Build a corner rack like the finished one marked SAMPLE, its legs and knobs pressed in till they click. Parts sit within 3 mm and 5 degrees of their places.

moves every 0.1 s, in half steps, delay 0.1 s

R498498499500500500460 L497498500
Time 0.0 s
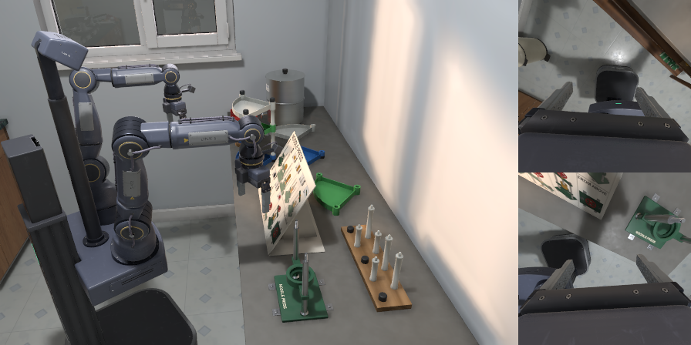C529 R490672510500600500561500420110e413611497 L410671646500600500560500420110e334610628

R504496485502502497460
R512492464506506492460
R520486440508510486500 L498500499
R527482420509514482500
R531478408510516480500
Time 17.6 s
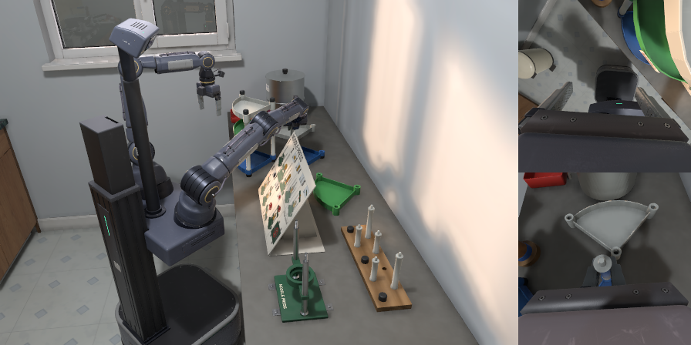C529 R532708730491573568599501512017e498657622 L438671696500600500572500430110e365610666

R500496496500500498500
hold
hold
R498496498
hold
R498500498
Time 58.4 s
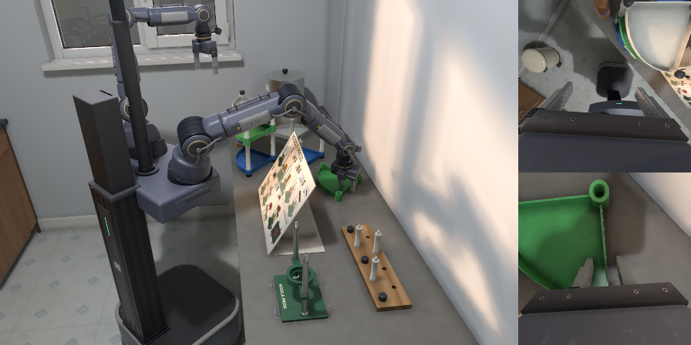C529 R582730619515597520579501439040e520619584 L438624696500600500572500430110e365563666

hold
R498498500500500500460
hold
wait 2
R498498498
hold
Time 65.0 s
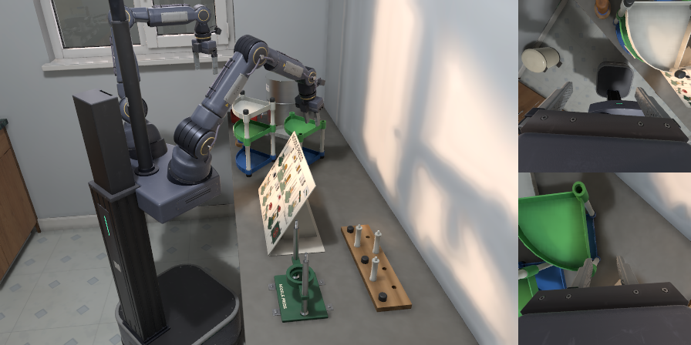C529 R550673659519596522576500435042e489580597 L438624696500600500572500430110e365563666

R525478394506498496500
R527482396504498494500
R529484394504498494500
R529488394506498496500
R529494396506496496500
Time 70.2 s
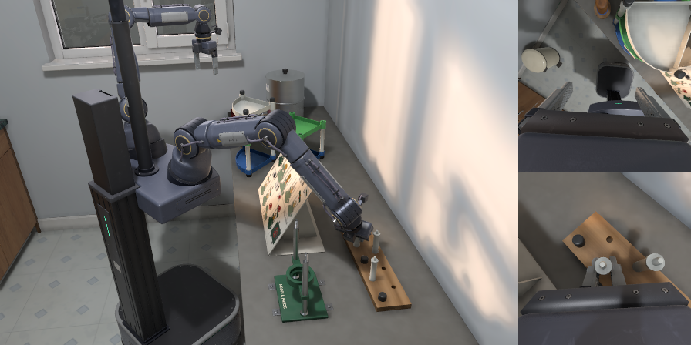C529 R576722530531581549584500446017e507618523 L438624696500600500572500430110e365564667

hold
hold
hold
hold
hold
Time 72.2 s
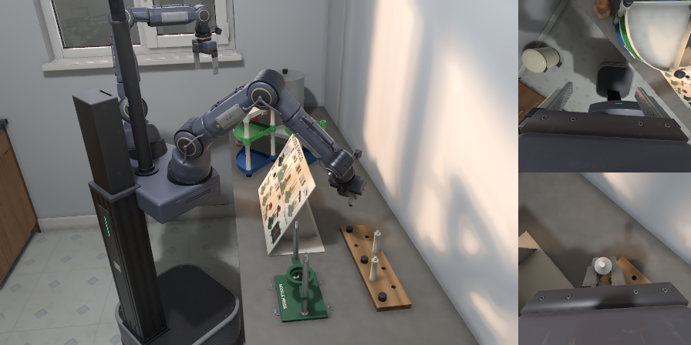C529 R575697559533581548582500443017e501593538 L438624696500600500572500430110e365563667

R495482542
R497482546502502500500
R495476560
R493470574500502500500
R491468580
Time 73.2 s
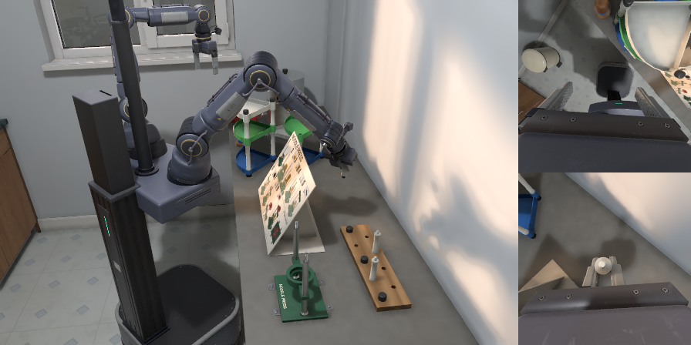C529 R573686589535581547581500441017e498584550 L438624696500600500572500430110e365563667

R491472592500502500500
R491470602500502500500
R491468606500502500500
R491472606500502500500
R491474606500502500500
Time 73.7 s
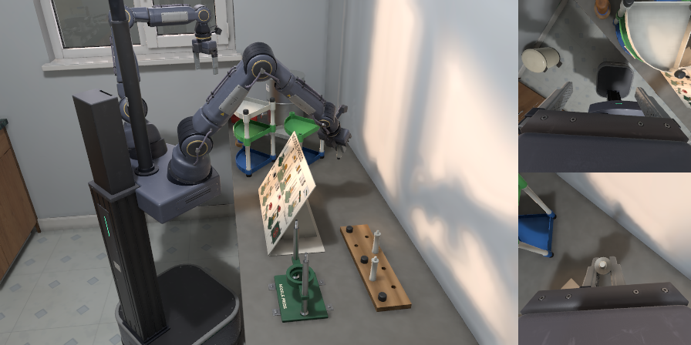C529 R572679615535581547579500439017e497580562 L438624696500600500572500430110e365563667

R491474608500504500500
R491474606
R493476606500502498500
R491478610500502498500
R491480610500504500500
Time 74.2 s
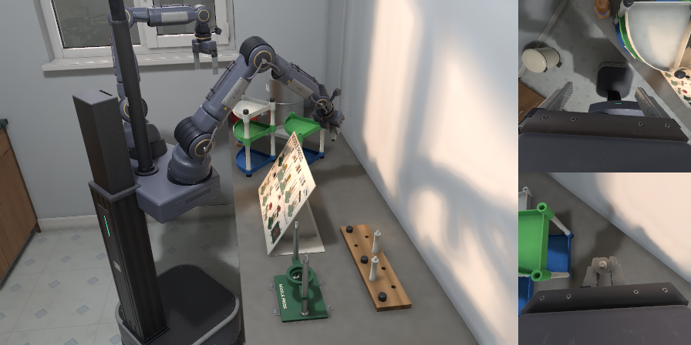C529 R570673643537581545578500437017e495579581 L438624696500600500572500430110e365563666

R491482606e481518588
R491486606502502500500e481524588
R491488608502504498500e483530584
R491490610e483538584
R493494608500504500500e485546584
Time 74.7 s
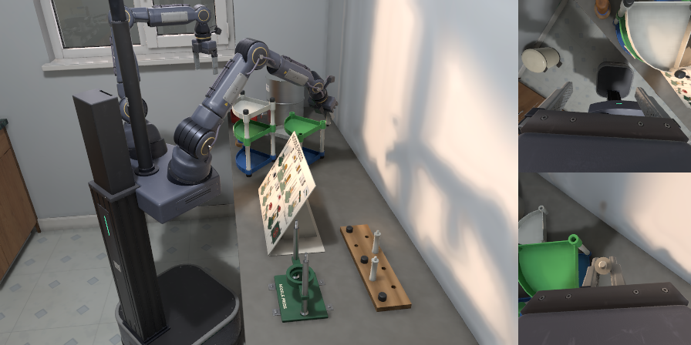C529 R568670672538581545576500435017e490584604 L438624696500600500572500430110e365564666

R493500606500504500500
R493506598
R493510574502502500500
R495508552502502500500
R496504526
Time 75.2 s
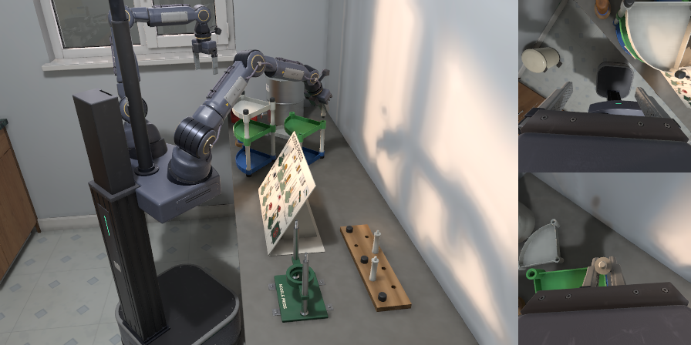C529 R567671697539581543574500433017e487597623 L438624696500600500572500430110e365563666

hold
R500496498
hold
R500500498
R502514496
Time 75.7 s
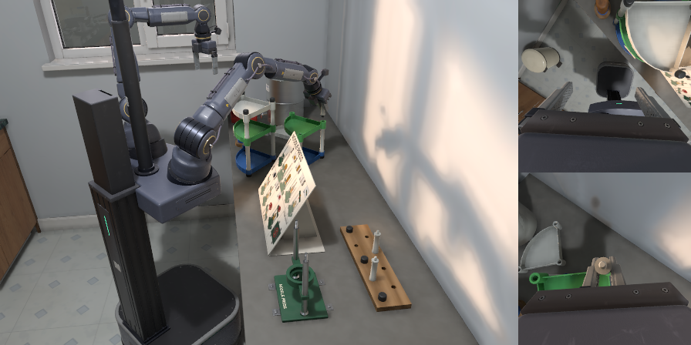C529 R567672699539581544574500433017e487600625 L438624696500600500572500430110e365563666

R504526494
R502530494
R500528496
R498526498500502500500
R498526498
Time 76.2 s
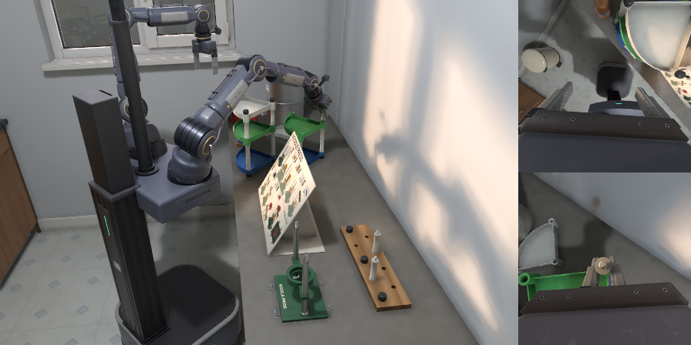C529 R568678699539581544574500433017e488602626 L438624696500600500572500430110e365563666

R498522498
R498530498
R498534496
R498538496
hold
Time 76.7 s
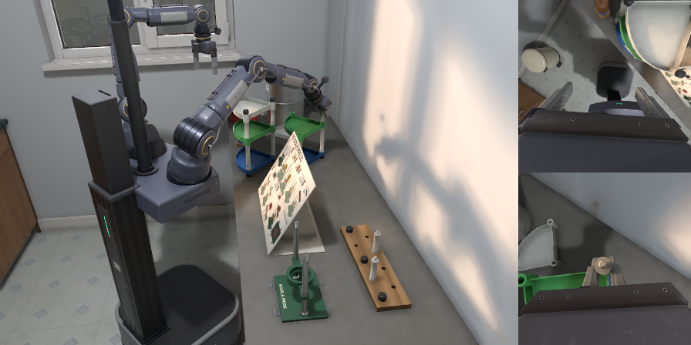C529 R568679699541580544573500432017e489603626 L437624696500600500571500430110e365563667

R496534496
R496520496
R498506496
R498498498
R498492498
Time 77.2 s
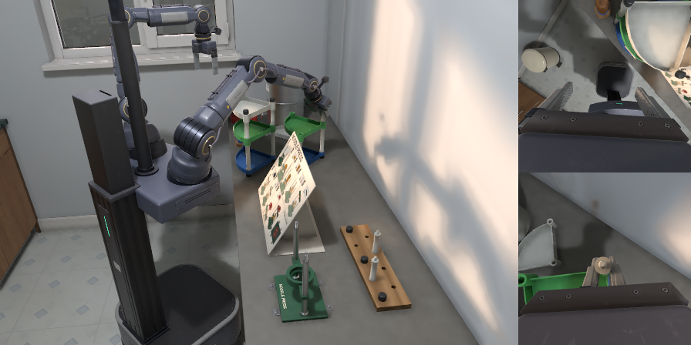C529 R568679699540580544573500432017e488603626 L438624696500600500572500430110e365563667

hold
R498492496
hold
hold
hold
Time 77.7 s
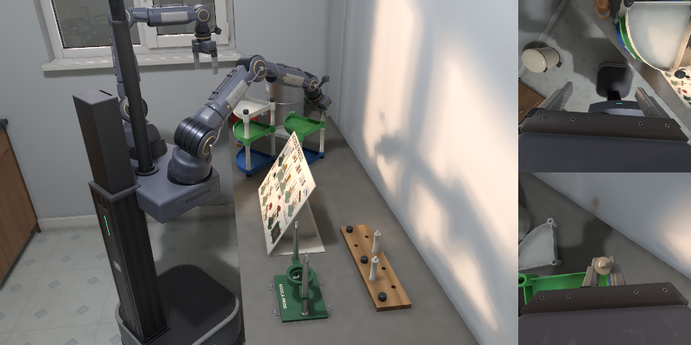C529 R568679699540581543573500432017e488603626 L438624696500600500572500430110e365563666

hold
hold
R498496496
hold
R498498496
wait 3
R498500498
R498504498498498500519
hold
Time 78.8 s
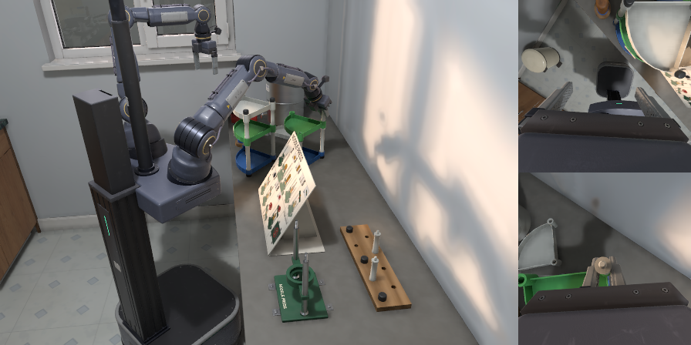C529 R568679699540581543573500432017e488602626 L438624696500600500572500430110e365563666

R498500496500500500500
hold
hold
hold
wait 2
R486474486
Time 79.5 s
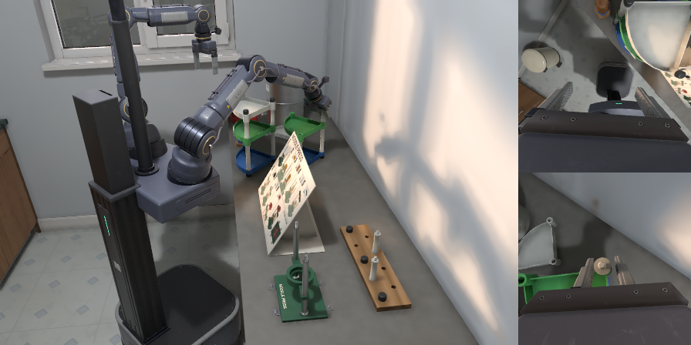C529 R568679698540581543573500432036e488603626 L438624696500600500572500430110e365563666

R474448470
R463426454500502500500
R459426441498504502506
R463446424498510502500
R471466404498514504500
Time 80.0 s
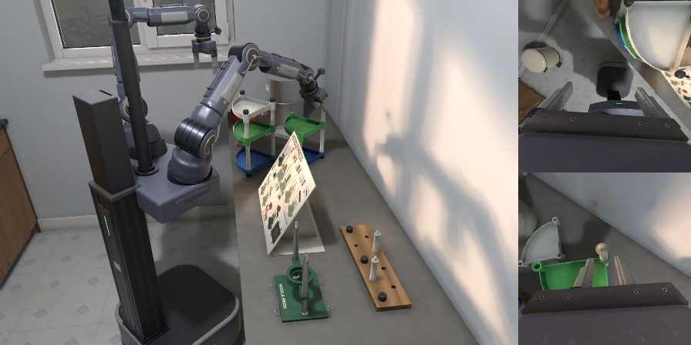C529 R561667690540581543573500431036e482588619 L437624696500600500572500430110e365563666

R477482392496518504500
R481486386496518504500e465454454
R485490386496518504500
R487492384496516504500
R491494382496516504500
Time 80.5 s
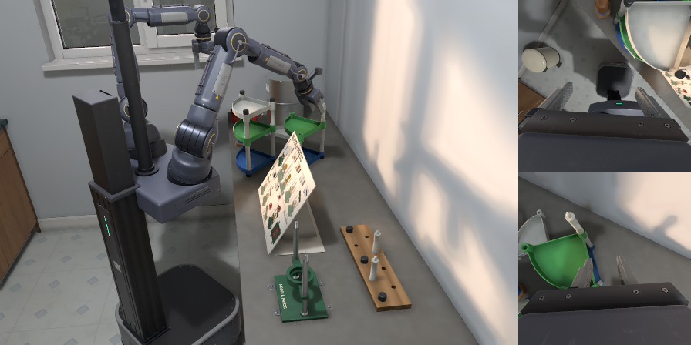C529 R555661663543583534562501421042e472574605 L438624696500600500572500430110e365564666

R493496382498516504500
R493498380498516502500
R494500380498516502500
R497502384498514504500
R499504386496514504500
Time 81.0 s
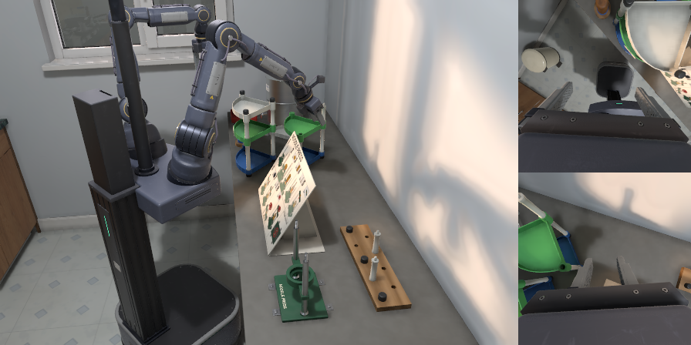C529 R553660631546585527550501413042e468566588 L438624696500600500572500430110e365564666

R499506382496514504500
R499506386498514504500
R501508386498514502500
R503512382498514502500
R505512386498514504500
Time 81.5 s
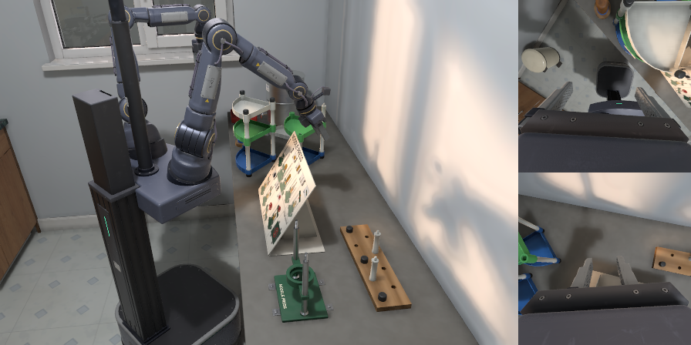C529 R553662601546587519538500408042e467563572 L438624696500600500572500430110e365564667

R505514386498514504500
R507516386498514502500
R507518386498514502500
R509520386498514504500
R509522388500514504500
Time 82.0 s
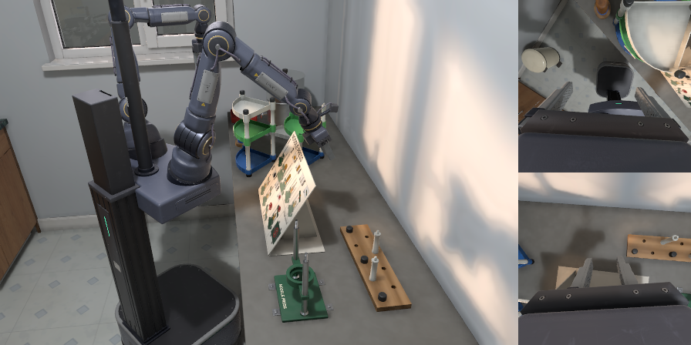C529 R555666571545588513526500404042e469564561 L438624696500600500572500430110e365564667

R511524388500514502500
R513526388498516502500
R513530386498516504500
R513532392498516504500e560530501
R515536392500516502500e564538495
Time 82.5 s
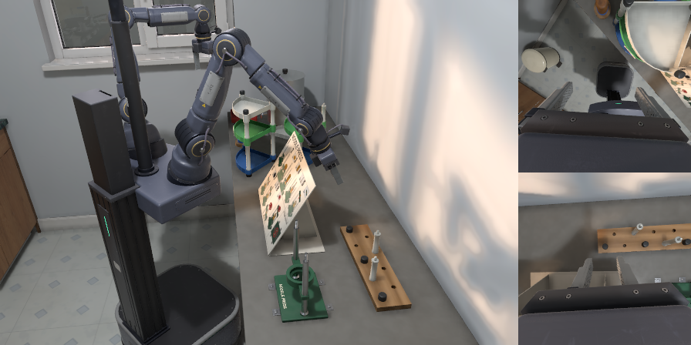C529 R559674541543590506513501401042e479569559 L438624696500600500572500430110e365564667

R517538392500516502500
R517544392500518504500
R519546398498518504500
R521552402498518504500
R523556406500518502500
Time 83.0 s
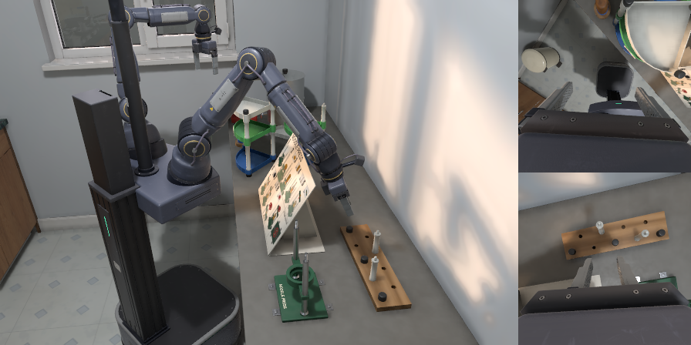C529 R564685513540591500498501400042e496581555 L438624696500600500572500430110e365564667

R525562412500520502500
R525562422500520502500
R521554440500518502500
R515540458500514502500
R508518480
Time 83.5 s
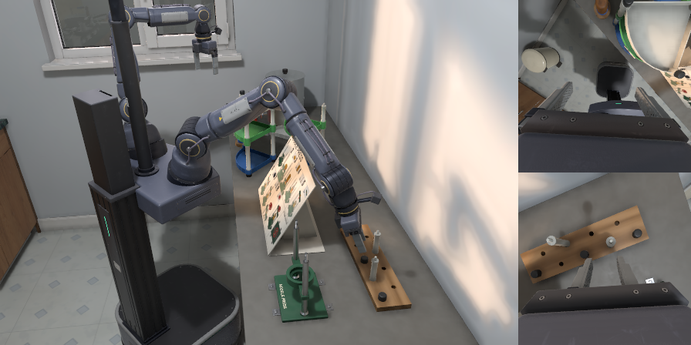C529 R571701492537593494481501402042e510601546 L438624696500600500572500430110e365564667

hold
hold
hold
hold
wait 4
R504516500
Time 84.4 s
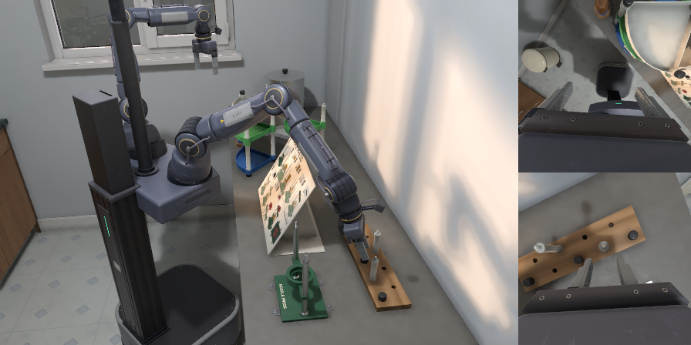C529 R572704489536593492478501402042e512605545 L438624696500600500572500430110e365564667

R512538498
R520554496
R522560496
R518554496
R514544496e516548496
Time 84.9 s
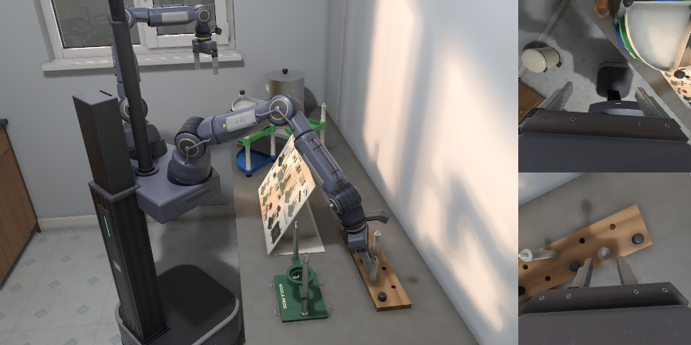C529 R576714488536593493478501402042e515614543 L438624696500600500572500430110e365564667

R512534496
R510528498
R504514498
hold
hold
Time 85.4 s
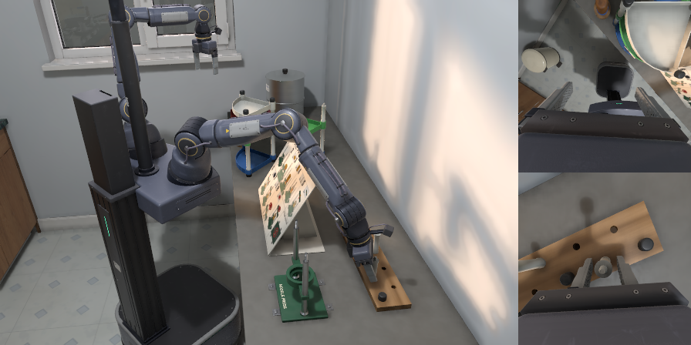C529 R580724487536593493478501402042e518623541 L438624696500600500572500430110e365563667

R498498500500500500460
R498498500500500500460
R498498500500500500460
R498496500500500500467
hold
hold
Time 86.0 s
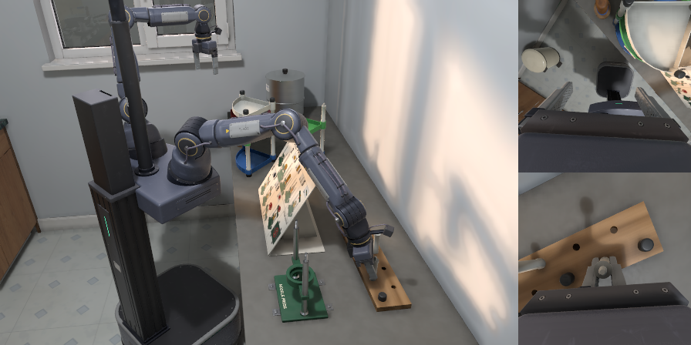C529 R580724487536593492478501402017e518623541 L438624696500600500572500430110e365563667

R496498500
hold
hold
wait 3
R498474500
R496448502
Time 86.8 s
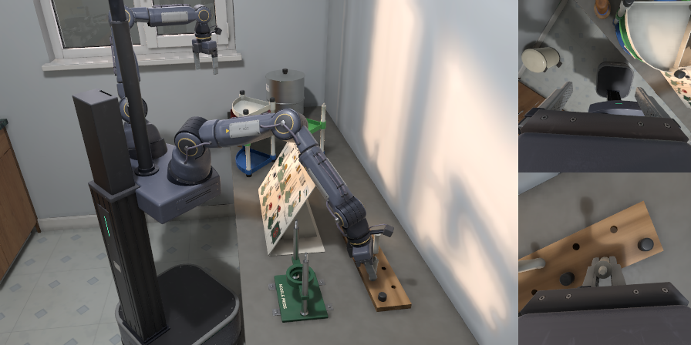C529 R579723487536593492478501402017e518623541 L438624696500600500572500430110e365563667

R486432508500496500500
R476430518500492500500
R464422532500488502500
R455416547500484502500
R453418559500482502500
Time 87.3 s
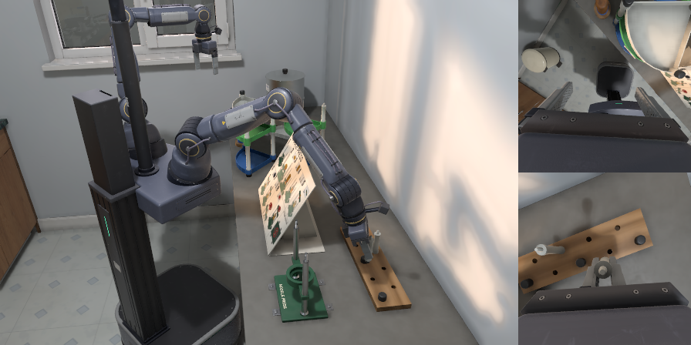C529 R574705493536593495485500401017e514608545 L438624696500600500572500430110e365563667

R455424569500482502500
R457430579500482504500e453422545
R461436584502484504500e451430545
R465442588502484502500e444436539
R465446594500484502500
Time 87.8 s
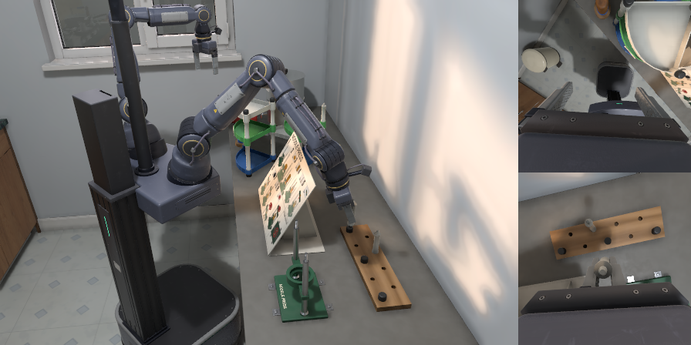C529 R564687512535594500500500400017e501585555 L438624696500600500572500430110e365563667

R469454596500484502500
R471460598500484502500
R473464600500486500500
R475466604500486500500
R477470604500486502500
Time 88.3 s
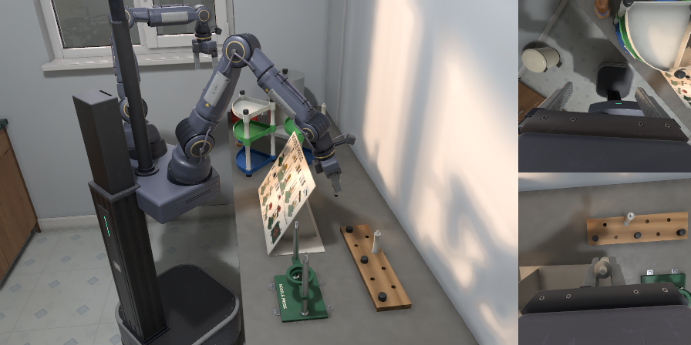C529 R556676538534594505514500401017e484571562 L438624696500600500572500430110e365564667

R479474606500484502500
R479478606502484500500
R479478608502486500500e468484516
R481480608500486500500
R483484608500486500500
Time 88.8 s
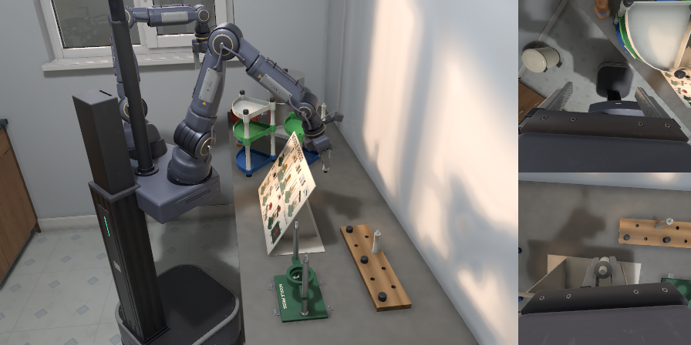C529 R551670567532594509527500404017e472565565 L438624696500600500572500430110e365563667

R483488610500484500500
R481490610502484500500
R481492608502486500500
R483492608502486498500
R485494610500484498500
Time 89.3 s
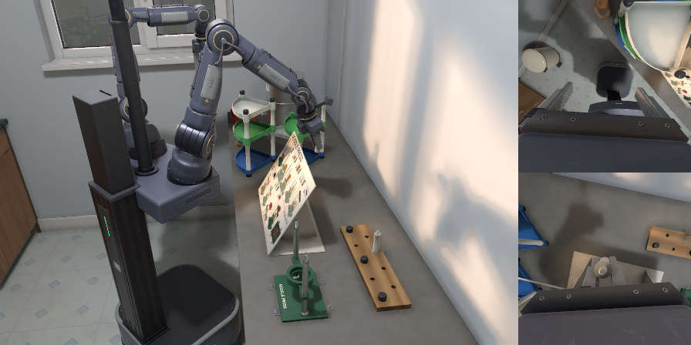C529 R547667596531594514540500408017e469564573 L438624696500600500572500430110e365563667

R483498612500484500500
R483500608502484500500
R483502608502482498500e499514558
R483504610502482498500
R483506608502482498500
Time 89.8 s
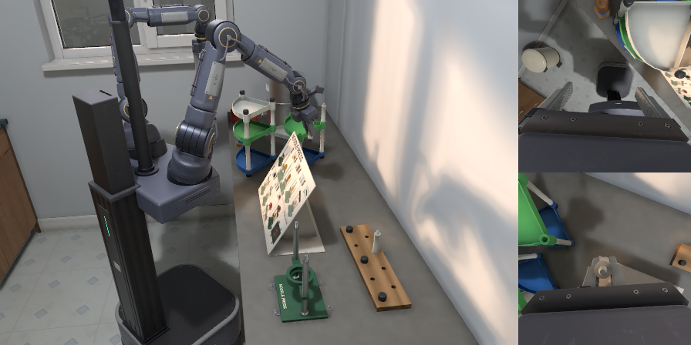C529 R544668625529594519554500416017e468566588 L438624696500600500572500430110e365563667

R483510606502482498500
R481512608502480498500
R481514602502480498500
R481516596502478498500
R483516576502482500500
